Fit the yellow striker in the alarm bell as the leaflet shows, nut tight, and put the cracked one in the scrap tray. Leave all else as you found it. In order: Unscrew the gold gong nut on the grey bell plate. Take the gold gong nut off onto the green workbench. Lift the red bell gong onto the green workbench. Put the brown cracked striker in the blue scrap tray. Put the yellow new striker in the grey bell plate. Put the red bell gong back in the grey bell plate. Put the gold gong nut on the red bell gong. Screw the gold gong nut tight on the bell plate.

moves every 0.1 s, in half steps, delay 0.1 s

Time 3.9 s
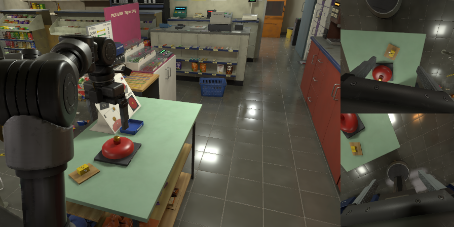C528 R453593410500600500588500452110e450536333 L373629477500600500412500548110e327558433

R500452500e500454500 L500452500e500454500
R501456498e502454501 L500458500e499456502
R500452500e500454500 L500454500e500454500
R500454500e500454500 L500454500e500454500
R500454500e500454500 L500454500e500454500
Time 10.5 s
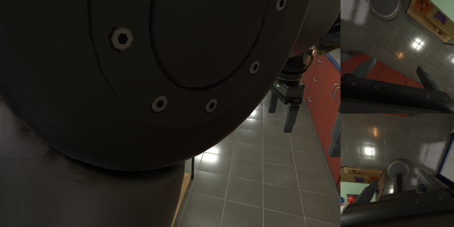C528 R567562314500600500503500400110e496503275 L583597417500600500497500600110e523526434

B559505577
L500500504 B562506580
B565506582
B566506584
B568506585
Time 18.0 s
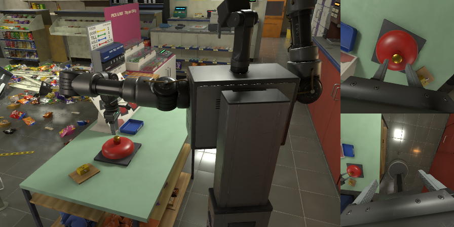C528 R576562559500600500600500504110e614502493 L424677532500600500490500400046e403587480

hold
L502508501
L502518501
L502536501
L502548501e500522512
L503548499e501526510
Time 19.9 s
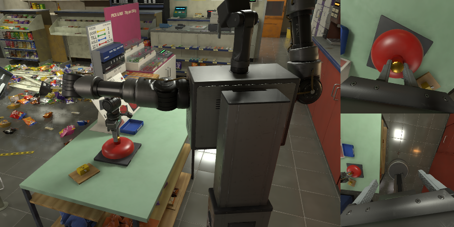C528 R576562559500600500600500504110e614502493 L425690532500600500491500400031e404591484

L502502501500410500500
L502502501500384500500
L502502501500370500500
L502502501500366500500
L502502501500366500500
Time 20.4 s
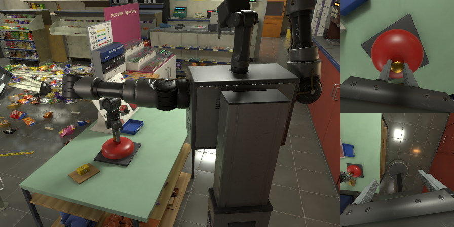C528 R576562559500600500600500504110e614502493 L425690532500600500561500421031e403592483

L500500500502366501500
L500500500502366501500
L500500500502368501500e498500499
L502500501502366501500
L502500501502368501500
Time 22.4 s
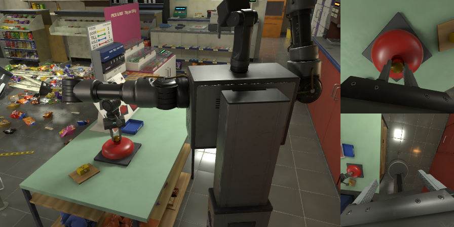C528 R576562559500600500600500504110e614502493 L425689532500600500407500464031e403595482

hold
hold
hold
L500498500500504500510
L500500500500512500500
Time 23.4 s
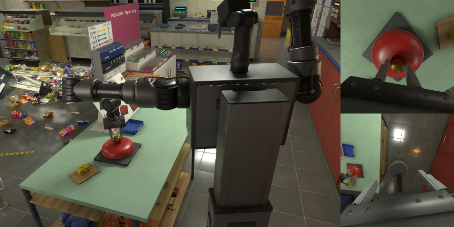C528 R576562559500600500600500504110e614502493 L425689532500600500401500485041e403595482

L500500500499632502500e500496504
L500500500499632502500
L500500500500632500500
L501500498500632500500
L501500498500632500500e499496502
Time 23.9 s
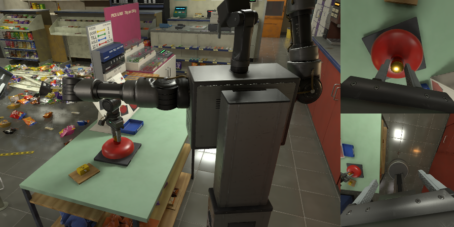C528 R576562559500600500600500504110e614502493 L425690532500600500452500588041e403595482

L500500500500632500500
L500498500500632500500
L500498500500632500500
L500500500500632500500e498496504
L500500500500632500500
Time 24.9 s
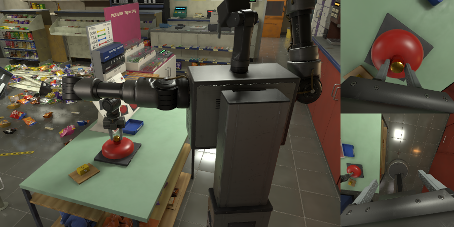C528 R576562559500600500600500504110e614502493 L425690532500600500600500494041e403594482

L500500500500632500500
Re500502500 L500500500500632500500e501494503
L500500500500632500500
L502498501500628500500
L501498498500604500500
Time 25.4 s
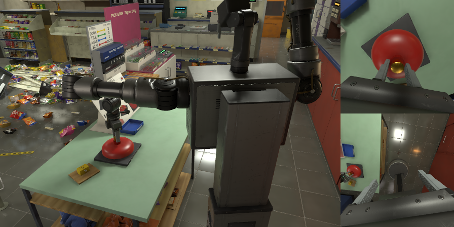C528 R576562559500600500600500504110e614502493 L425690532500600500528500404041e403592483

L500498500500574500481
L500500500500542500500
hold
L500500500500484500500
L500500500500450500500
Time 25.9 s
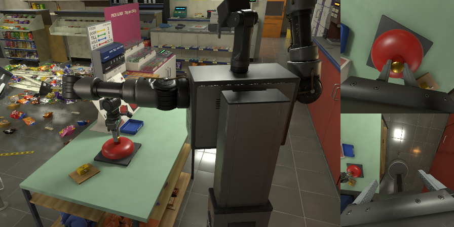C528 R576562559500600500600500504110e614502494 L425689532500600500496500400031e403593483

L500500500500412500500
Re500502500 L500500500500386500500e501498503
L500500500500372500500
L500500500500368500500
L500500500500368500500
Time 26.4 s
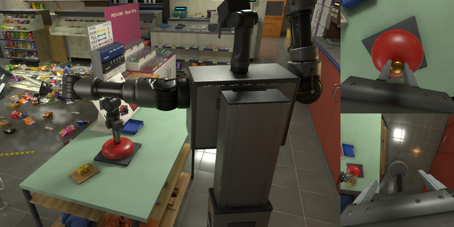C528 R576562559500600500600500504110e614502494 L425689532500600500570500428031e403593483

L500500500500368500500
L500500500500366500500e499500502
L500500500500366500500
L500500500500366500500
L500500500500368500500
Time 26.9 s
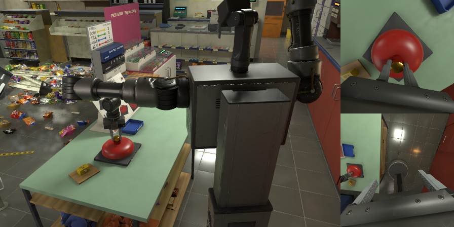C528 R576562559500600500600500504110e614502494 L425689532500600500591500542031e403594482

L500500500500368500500
Re500502500 L500500500500368500500e499498502
L500500500500368500500
L500500500500368500500
L500500500499368502500
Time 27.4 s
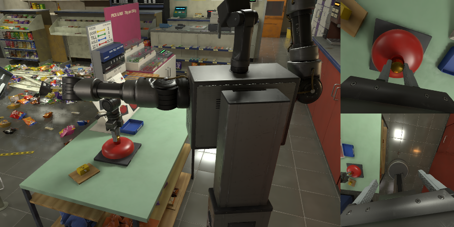C528 R576562559500600500600500504110e614502494 L425689532500600500513500599031e403594482

L500500500499368502500
L500500500499368502500e498498504
L500500500500368500500
L500500500500368500500
L500498500500366500500
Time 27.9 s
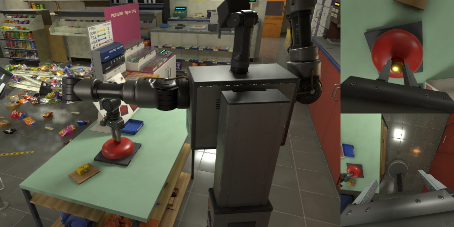C528 R576562559500600500600500504110e614503494 L425689532500600500417500555031e403594482

L500498500500368500500
L500498500500372500500e499498502
L500498500500394500500
L500496500500418500500
L500496500500454500500
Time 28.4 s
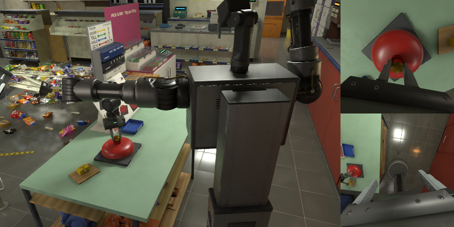C528 R576562559500600500600500504110e614502494 L425689532500600500412500453031e403595482

hold
hold
hold
L500498500500504500510
L500500500500510500500
L500500500500528500500
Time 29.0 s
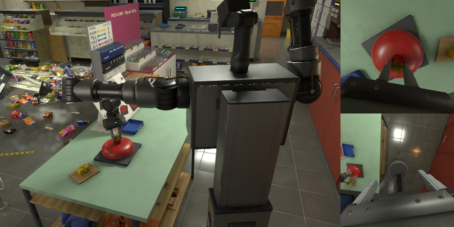C528 R576562559500600500600500504110e614502494 L425689532500600500415500447033e403595482

L501500498500550500500
L501500498500584500500
L500500500500612500500
L500500500500628500500e500494504
L500500500500632500500
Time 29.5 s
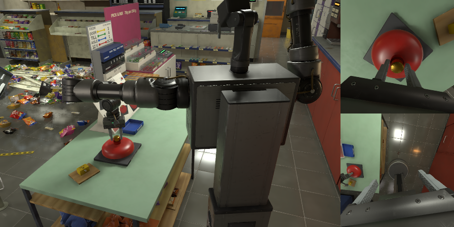C528 R576562559500600500600500504110e614502494 L425689532500600500400500496041e403595482

L502500501500632500500
L502500501500632500500
L500500500500632500500
L500500500500632500500
Re500502500 L501500498500632500500e500494500
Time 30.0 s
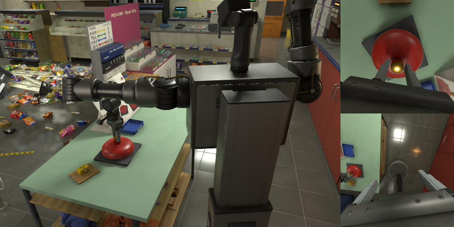C528 R576562559500600500600500504110e614502494 L425689532500600500463500593041e403595482

L501498498500632500500
L500498500500632500500
L500500500500632500500
L500500500500632500500e499496502
L500500500500632500500
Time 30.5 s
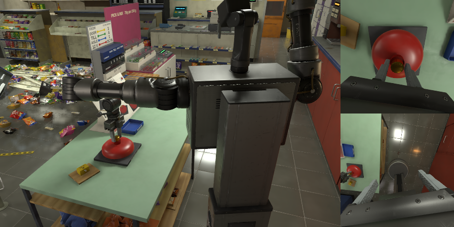C528 R576562559500600500600500504110e614502494 L425689532500600500558501581041e403594482

L500498500500634500500
L500500500500632500500
L500498500500632500500e498496499
L500500500500630500500
L500500500500634500500
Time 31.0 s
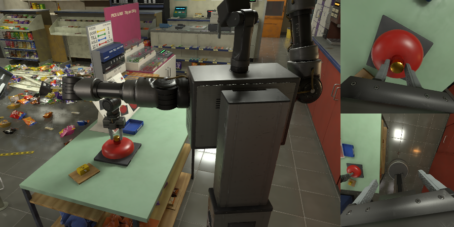C528 R576562559500600500600500504110e614502494 L425689532499600500599501483041e403593483

L501500498498634499500
Re500502500 L501500498498632499500e501494503
L500500500500626500500
L500498500500604500500
L500498500500574500481
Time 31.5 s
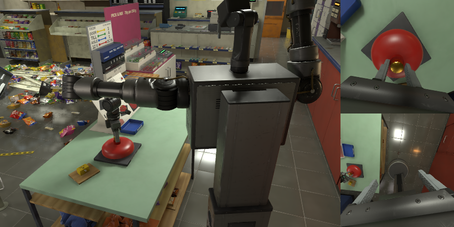C528 R576562559500600500600500504110e614502494 L425689532500600500528500404041e403592483

L500500500500542500500
hold
L500500500500484500500
L502498501500450500500
L502498501500412500500
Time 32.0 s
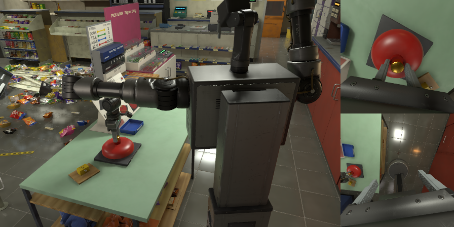C528 R576562559500600500600500504110e614502494 L424689532500600500501500400041e403593483

Re500502500 L501500498500386500500e500498500
L500500500500370500500
L500500500500368500500
L500500500500368500500
L500500500500366500500
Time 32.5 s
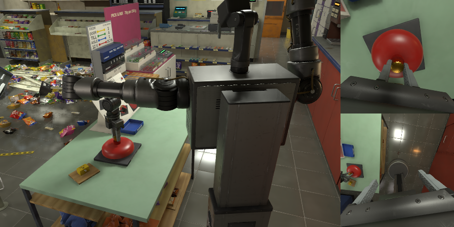C528 R576562559500600500600500504110e614502494 L425689532500600500577500436031e403593483

L500500500502366501500e498500499
L500500500502366501500
L500500500502368501500
L500500500500368500500
L500500500500368500500
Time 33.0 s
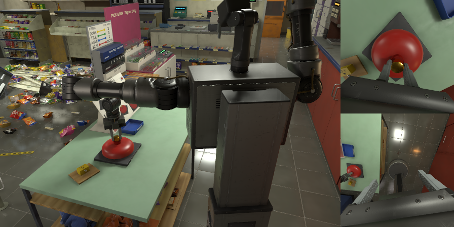C528 R576562559500600500600500504110e614502494 L425689532500600500586500552031e403594482

Re500502500 L500500500500368500500e501496503
L500500500499368502500
L500500500499366502500
L500500500500366500500
L500500500500366500500
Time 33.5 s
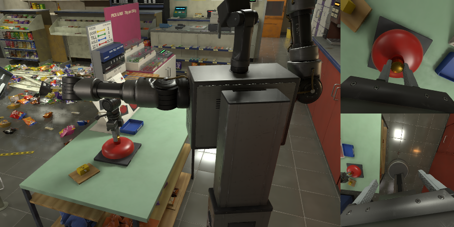C528 R576562559500600500600500504110e614502494 L425689532500600500502500600031e403594482

L500500500499366502500
L500500500500366500500
L500500500500368500500e499498502
L500498500500368500500
L500498500500368500500
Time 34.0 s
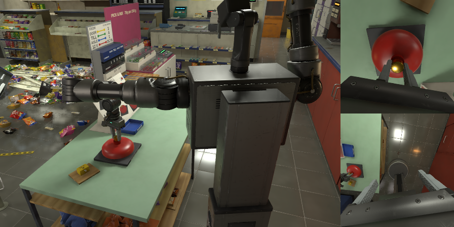C528 R576562559500600500600500504110e614502494 L425689532500600500411500546031e403595482

L500498500500372500500
L501496498500392500500
L501496498500418500500
L501496498500454500500
hold
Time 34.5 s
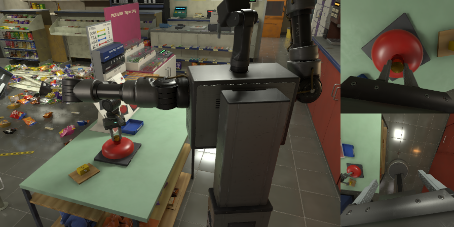C528 R576562559500600500600500504110e614502494 L425689532500600500412500453031e403595482

hold
hold
L501498498500504500510
L501500498500510500500
L501500498500528500500
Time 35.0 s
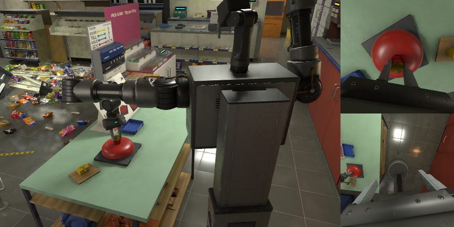C528 R576562559500600500600500504110e614502494 L425689532500600500414500448038e403595481

Re500502500 L500500500500550500500e500492504
L500500500500582500500
L499500502500610500500
L500500500500626500500
L500500500500632500500
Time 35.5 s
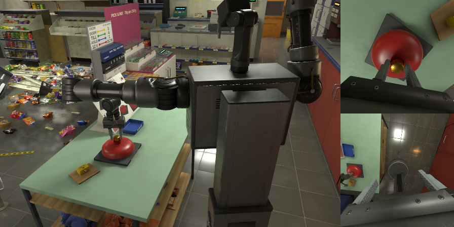C528 R576562559500600500600500504110e614502494 L424689532500600500400500507041e403594482

L501498498500634500500
L500498500500632500500e500496504
L500500500500632500500
L502500501500632500500
L501500498500632500500
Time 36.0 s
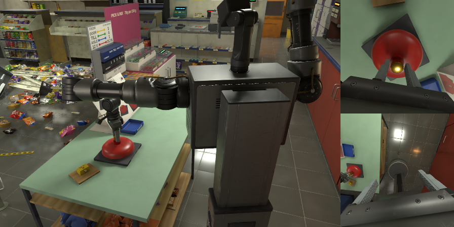C528 R576562559500600500600500504110e614502494 L425689532500600500473500596041e403594482

L500498500500634500500
L500500500500632500500e498494504
L500500500500634500500
L502500501500632500500
L500498500500632500500
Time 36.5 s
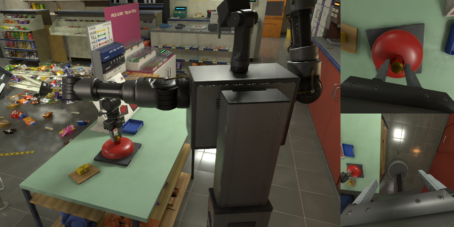C528 R576562559500600500600500504110e614502494 L425689532500600500568500574041e403594482

L500500500500630500500
L500500500500632500500e498494499
L501500498500632500500
L500498500500632500500
L500500500500632500500
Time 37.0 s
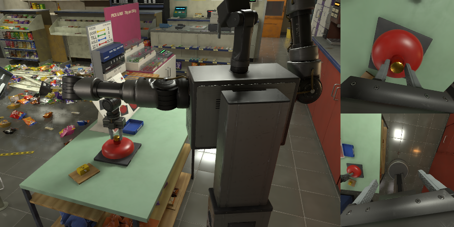C528 R576562559500600500600500504110e614502494 L425689532499600500596500472041e403593483

Re500502500 L500500500500634500500e499494502
L500500500498632499500
L500498500498628499500
L500500500500604500500
L501500498500574500481
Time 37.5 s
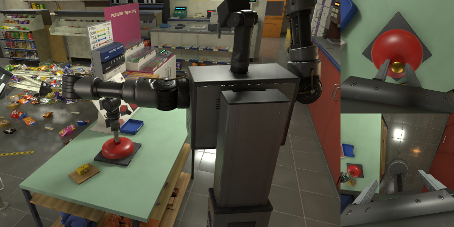C528 R576562559500600500600500504110e614502494 L424689532499600500511500401041e403593483

L501500498500542500500
hold
L500498500500484500500
L500498500500450500500
L500498500500412500500
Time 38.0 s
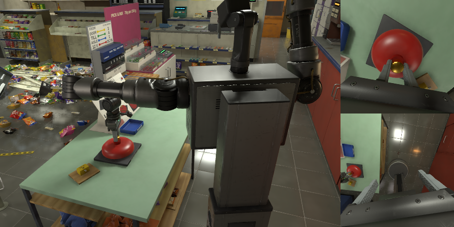C528 R576562559500600500600500504110e614502494 L425689532499600500501500400031e403593483

L500498500500386500500e500498500
L500498500500372500500
L500498500500368500500
L500498500500366500500
Re500502500 L500498500502366501500e500498500
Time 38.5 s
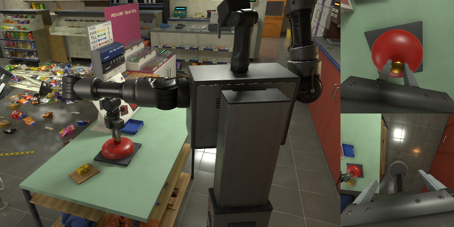C528 R576562559500600500600500504110e614502494 L425689532500600500584500445031e403593483

L500498500502368501500
L500498500500368500500
L500498500500368500500
L500498500500368500500
L500498500500368500500
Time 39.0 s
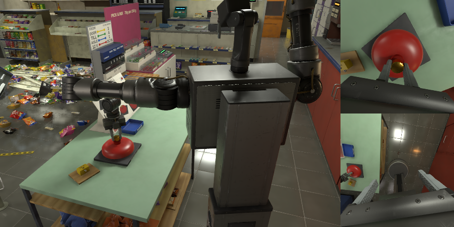C528 R576562559500600500600500504110e614502494 L425689532500600500585500552031e403593482

L500498500499368502500e499498502
L500498500499368502500
L500498500500368500500
L500498500500368500500
L500498500499368502500
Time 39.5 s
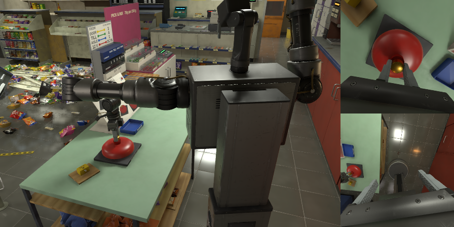C528 R576562559500600500600500504110e614502494 L425689532500600500480500598031e403594482

L500498500499368502500e499498502
L500498500500368500500
L500498500500368500500
L500498500500368500500
L500498500500368500500e498498499
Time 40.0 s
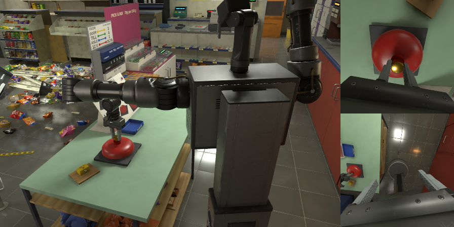C528 R576562559500600500600500504110e614502494 L425689532500600500406500535031e403595482

L500496500500370500500
L501496498500392500500
L501496498500418500500
L501496498500456500500
L501496498500482500500
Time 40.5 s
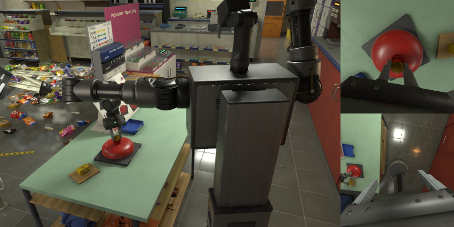C528 R576562559500600500600500504110e614502494 L425689532500600500415500447031e403595482

hold
hold
L501498498500504500510
L501498498500510500500
L501500498500526500500
L500500500500548500500
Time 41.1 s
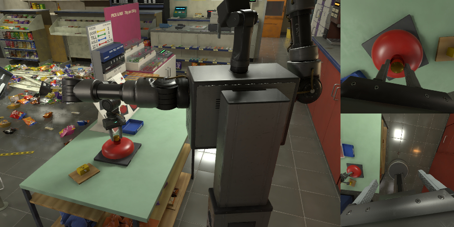C528 R576562559500600500600500504110e614502494 L425689532500600500414500448041e403595481

L500500500500582500500
L499500502500612500500e500494504
L502500501500628500500
L502500501500632500500
L501500498500632500500
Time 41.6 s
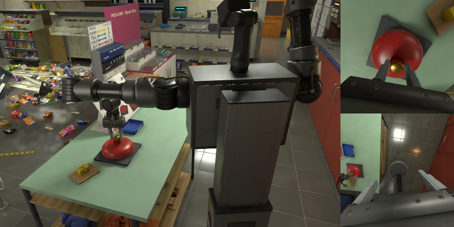C528 R576562559500600500600500504110e614502494 L425689532500600500402500518041e403594482

L500500500500632500500
L500500500500632500500e499494502
L500500500500632500500
L500498500500634500500
L500498500500632500500
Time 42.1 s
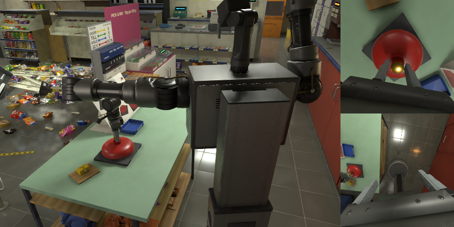C528 R576562559500600500600500504110e614502494 L425689532500600500484500599041e403594482

L500498500500632500500
Re500502500 L501500498500632500500e500494500
L501500498500632500500
L500500500500632500500
L500500500500630500500
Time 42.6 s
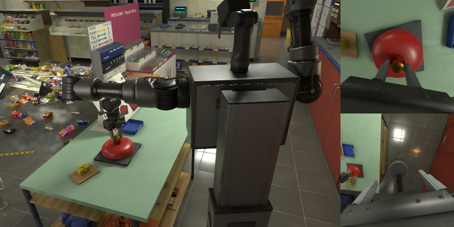C528 R576562559500600500600500504110e614502494 L425689532500600500576500566041e403593482

L500500500500632500500
Re500502500 L500498500500634500500e500494500
L500498500500632500500
L502498501500632500500
L501500498498632499500
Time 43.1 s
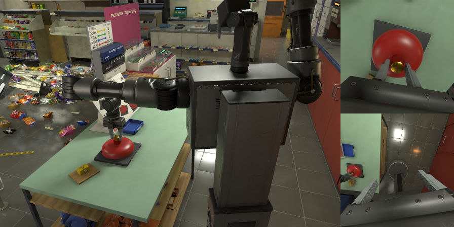C528 R576562559500600500600500504110e614502494 L425689532499600500592501461041e403593482

L500500500498634499500
Re500502500 L500500500500628500500e501494503
L500500500500604500500
L500500500500574500481
L500500500500542500500
